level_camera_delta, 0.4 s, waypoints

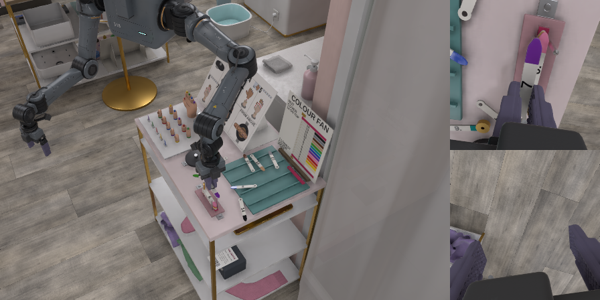R -838 1400 1386, 0 100 0, -86 0 51, 94. L -53 1230 1032, 0 100 0, -87 0 -49, 13. Base. Camera 2097, 0 71 70, 100 0 0

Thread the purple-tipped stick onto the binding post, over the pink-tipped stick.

R500500500 L488505493500500500487 B500500500
